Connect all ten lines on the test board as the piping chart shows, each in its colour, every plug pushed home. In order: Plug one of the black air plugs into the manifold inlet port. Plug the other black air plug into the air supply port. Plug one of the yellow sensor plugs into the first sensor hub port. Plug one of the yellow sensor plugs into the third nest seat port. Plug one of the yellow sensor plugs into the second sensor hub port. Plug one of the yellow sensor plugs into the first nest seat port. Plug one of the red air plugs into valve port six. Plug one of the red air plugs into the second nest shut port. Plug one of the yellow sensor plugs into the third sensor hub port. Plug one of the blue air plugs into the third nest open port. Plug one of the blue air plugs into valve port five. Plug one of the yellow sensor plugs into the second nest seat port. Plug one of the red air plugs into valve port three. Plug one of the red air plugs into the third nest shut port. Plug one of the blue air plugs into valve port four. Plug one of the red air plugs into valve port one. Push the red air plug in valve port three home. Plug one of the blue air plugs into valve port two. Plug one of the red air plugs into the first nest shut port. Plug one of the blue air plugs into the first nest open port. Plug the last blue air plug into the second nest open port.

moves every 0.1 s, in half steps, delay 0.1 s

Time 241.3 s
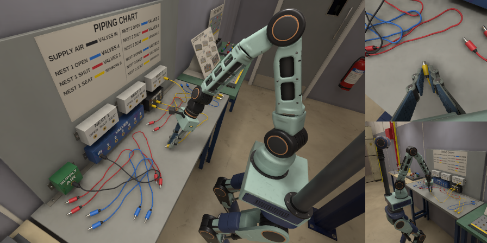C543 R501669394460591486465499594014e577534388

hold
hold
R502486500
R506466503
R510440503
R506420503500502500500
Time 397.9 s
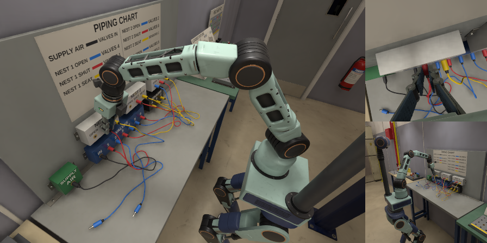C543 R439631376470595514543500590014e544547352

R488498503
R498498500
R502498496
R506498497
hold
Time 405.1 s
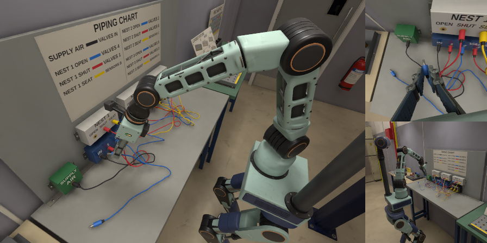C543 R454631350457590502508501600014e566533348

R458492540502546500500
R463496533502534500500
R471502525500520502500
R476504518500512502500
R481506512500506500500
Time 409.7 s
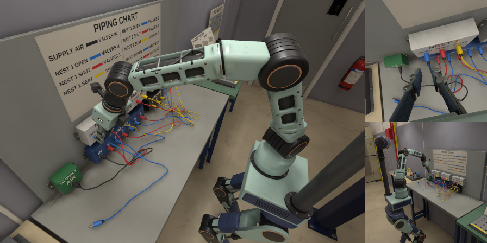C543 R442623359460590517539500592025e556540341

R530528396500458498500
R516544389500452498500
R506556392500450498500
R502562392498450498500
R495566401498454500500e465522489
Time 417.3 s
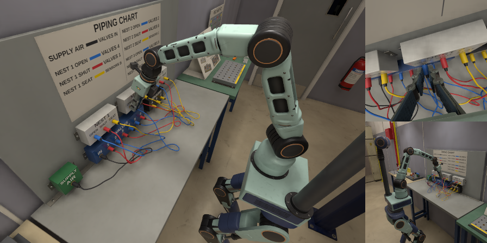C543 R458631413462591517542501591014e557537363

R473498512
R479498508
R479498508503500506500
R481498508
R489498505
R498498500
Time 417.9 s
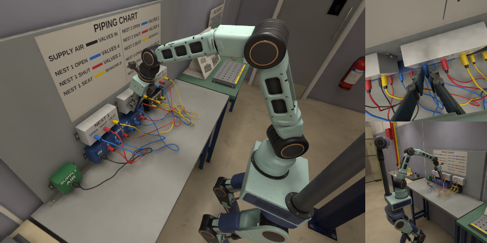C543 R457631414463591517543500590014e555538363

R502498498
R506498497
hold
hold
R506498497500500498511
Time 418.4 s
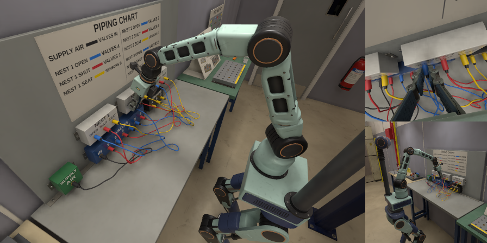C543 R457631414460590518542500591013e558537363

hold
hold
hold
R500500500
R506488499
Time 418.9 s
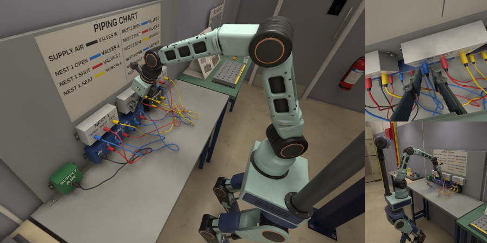C543 R458631413461590518543500591025e558537362

R515474493
R535462487
R558458481
R584464480
R606478484500500500535
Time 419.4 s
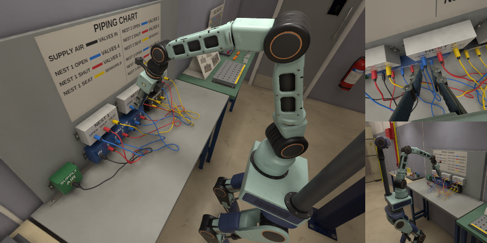C543 R466623410461590518542500591025e568532361

R617494491
R615506499
R602514504
R588516506
R566514506
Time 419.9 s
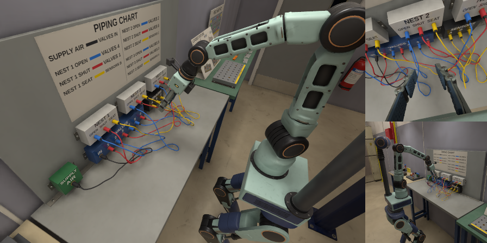C543 R495622408460590519542500591058e597525363

R544512506498500498500
R526508504
R516506503
R510502503
hold
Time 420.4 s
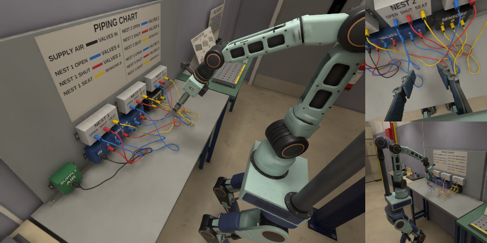C543 R507625410460590518542501591060e607525364

hold
hold
hold
hold
hold
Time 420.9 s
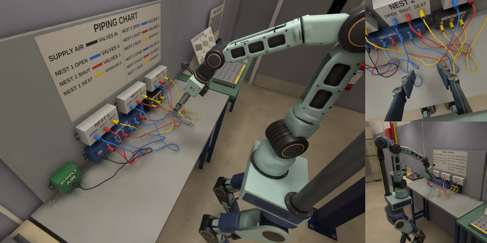C543 R507625410460590518542501591060e607525364

hold
hold
hold
hold
hold
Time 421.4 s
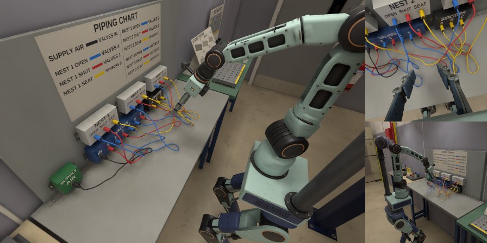C543 R507625410460590518542500591060e607525364

done
